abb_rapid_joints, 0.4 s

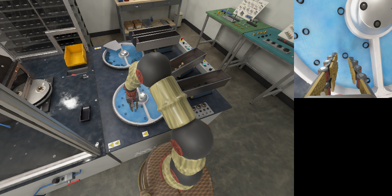R joints -11 17 39 92 0 33 20, 555 101 54, 0 -1 -100, -16 -99 1, 27. Torso joints 263. Base. Camera 47 169 902, 55 -20 -81, -33 -94 0
MoveAbsJ [-11.0,16.5,38.8,91.9,-0.5,32.8,20.5], vmax, fine, tool0;
g_MoveTo 27.0;
Set_torso [262.7];
Set_base [0.0,0.0,0.0];

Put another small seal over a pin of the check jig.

MoveAbsJ [-13.3,16.5,38.3,91.5,-0.5,33.9,38.2], vmax, fine, tool0;
Set_base [-0.1,0.1,0.0];
